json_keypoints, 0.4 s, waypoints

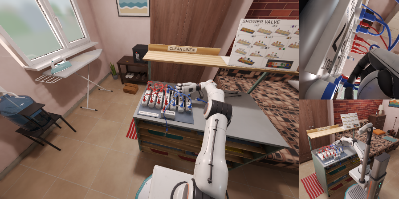R 802 130 964, 53 78 -33, -82 57 4, 0, tips 24 53 153, 26 81 157, 9 64 89, -15 61 80, -31 59 73. Base. Head 14 43. Camera 22 176 1541, 71 17 -69, 23 -97 0
{"arm": {"points": [738.7, 36.2, 1004.0, 810.5, 123.9, 963.4, 794.2, 135.4, 964.3], "thumb": [23.6, 52.5, 153.5], "index": [25.6, 80.9, 157.1], "middle": [9.3, 63.9, 89.1], "ring": [-14.6, 61.2, 79.5], "little": [-31.2, 59.5, 72.5]}, "base": [0.0, 0.0, 0.000], "head": [0.236, 0.757]}

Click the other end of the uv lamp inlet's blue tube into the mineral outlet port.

{"arm": {"points": [738.5, 33.7, 1000.6, 810.0, 121.4, 959.4, 793.6, 132.8, 960.3], "thumb": [26.6, 67.0, 147.1], "index": [29.6, 63.5, 147.8], "ring": [-14.9, 61.6, 79.0], "little": [-30.5, 59.4, 72.6]}, "base": [0.0, -0.1, 0.000]}
